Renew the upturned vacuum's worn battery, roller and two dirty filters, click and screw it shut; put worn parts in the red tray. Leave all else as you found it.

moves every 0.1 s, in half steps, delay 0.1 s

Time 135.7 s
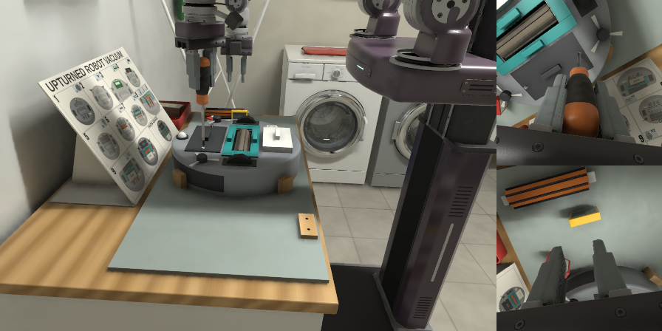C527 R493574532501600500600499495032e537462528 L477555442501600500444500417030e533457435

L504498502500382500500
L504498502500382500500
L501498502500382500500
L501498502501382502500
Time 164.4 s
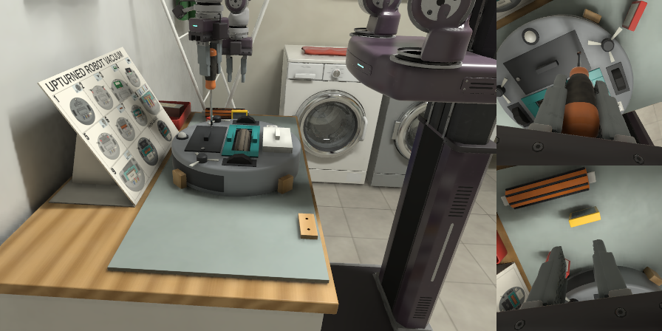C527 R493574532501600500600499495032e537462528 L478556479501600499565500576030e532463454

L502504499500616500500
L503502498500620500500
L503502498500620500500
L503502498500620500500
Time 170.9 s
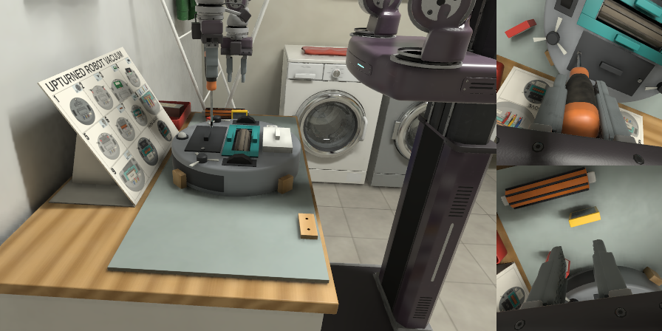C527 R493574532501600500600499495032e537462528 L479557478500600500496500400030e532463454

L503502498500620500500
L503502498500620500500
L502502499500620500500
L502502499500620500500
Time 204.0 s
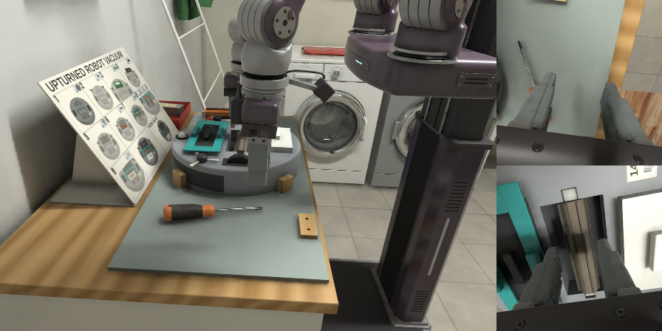C527 R501588463500600500600500496042e535476488 L507573377500600501486501401052e542460401

R502540503
R501538502500500500500
R501532502
R502518503
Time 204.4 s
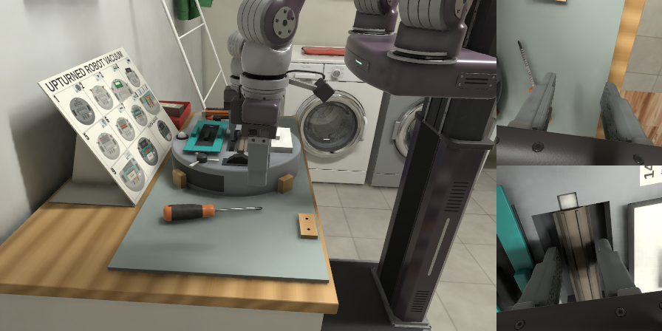C527 R500597463501600500600499496042e533482487 L507573377500600501486501401052e542460401

R504506502
hold
R503498501500500500460
R501498502500500500460
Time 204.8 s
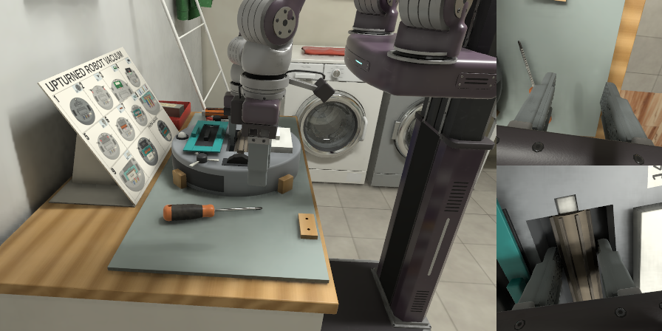C527 R500599463500600500600500496040e533483487 L507573377500600501486501401052e542460401

R501498502500500500490
R501498502500500500490
R501498502500500500490
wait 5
R501472502
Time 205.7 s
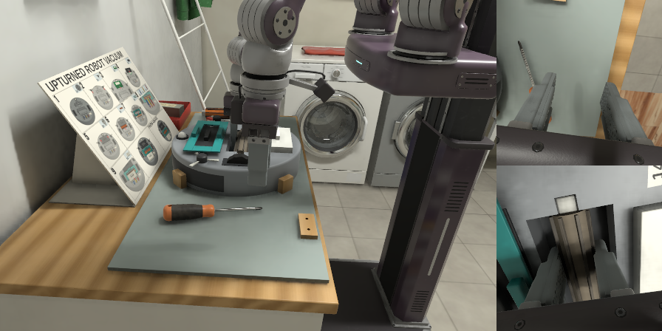C527 R500599463501600500600499496034e532483487 L507573377500600501486501401052e542460401

R502444503
R499424510498504501500
R493418523499510503500
R476432556498526504500
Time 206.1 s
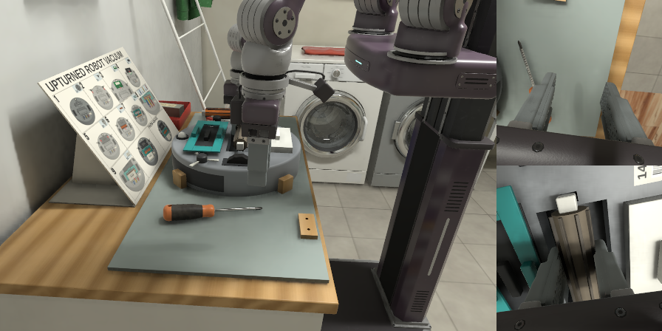C527 R500587465500600499600500493034e536472491 L507573377500600501486501401052e542460401

R457454589498542504500
R449478609496550505500
R445490614495554508500
R446496616497554509500
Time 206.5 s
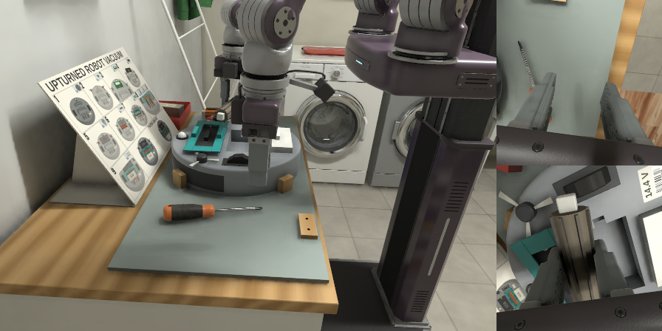C527 R490579483496600497593503464034e532466505 L507573377500600501486501401052e542460401

R446496616498554508500
R446498616498554508500
R443498615498554511500
R434500611497558514500
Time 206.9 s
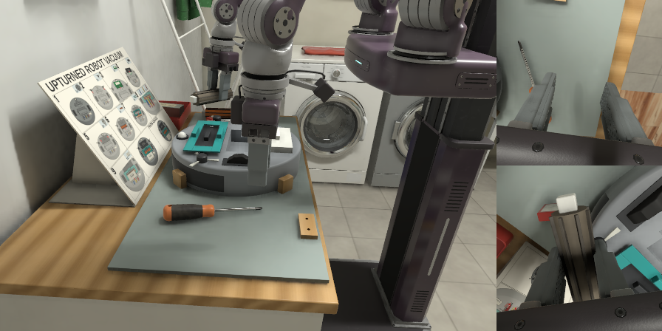C527 R477579507489599497571506430034e527468519 L507573377500600501486501401052e542460401

R425502605495560518500
R407506585494562528500
R391512567493566538500
R378516547490566544500
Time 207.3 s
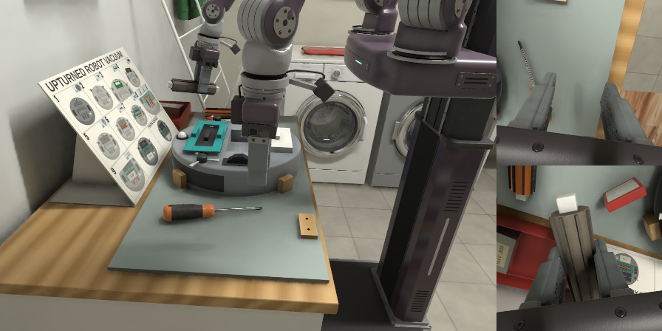C527 R459580526474597501533509406034e522476528 L507573377500600501486501401052e542460401

R377522534487560546500
R396542524486548542500
R424562515487534532500
R460572509493518519500
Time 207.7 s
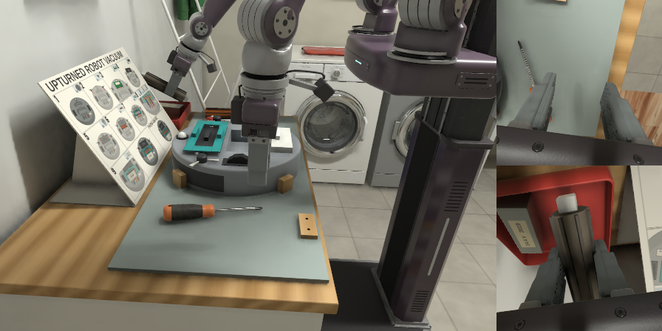C527 R436588532450586507491503400034e517495529 L507573377500600501486501401052e542460401

R486574504
R496560500
R497544499
R493532500
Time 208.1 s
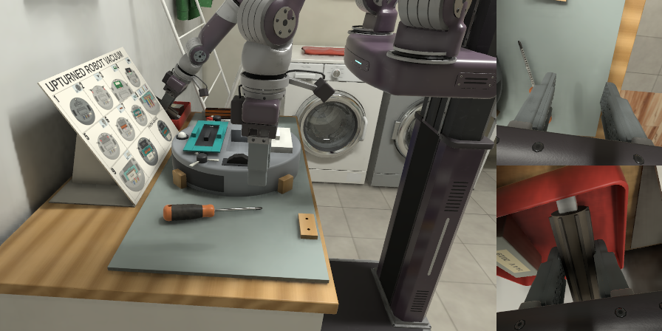C527 R432602533446584508486500401034e516509529 L507573377500600501486501401052e542460401

R488530503499500503508
R483538504
R482542505
R488520503
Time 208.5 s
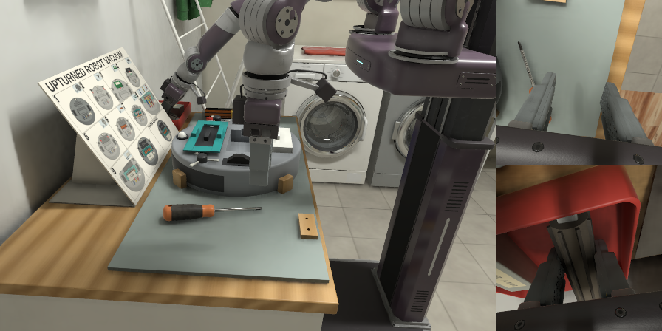C527 R429609533446583508486500401035e515519529 L507573377500600501486501401052e542460401

hold
hold
R504504500
hold
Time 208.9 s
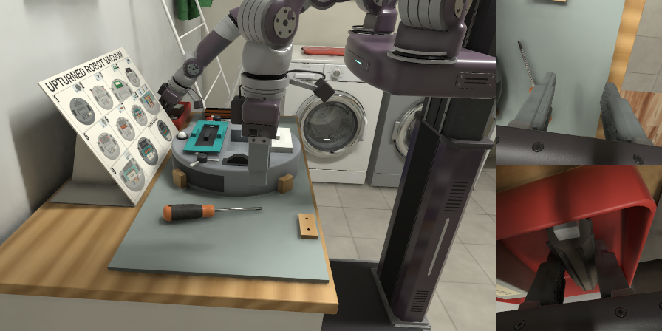C527 R427610533445583508486500401035e515520529 L507573377500600501486501401052e542460401

hold
R504504500500498500511
hold
R503502501500500500500
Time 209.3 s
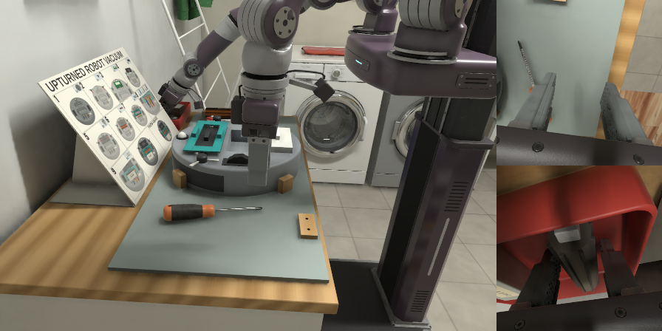C527 R427611533445583508486500401046e515521529 L507573377500600501486501401052e542460401

hold
R511486498
R524466497
R543444496498498494500
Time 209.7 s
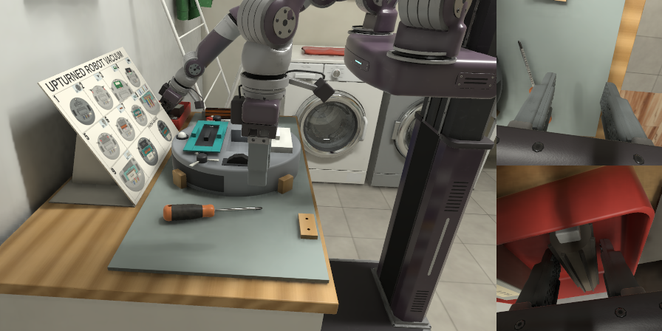C527 R429608533445583508486500401046e516515529 L507573377500600501486501401052e542460401

R568432495498494482500
R588428496498492471500
R600432497497488462500
R609444506496488457500
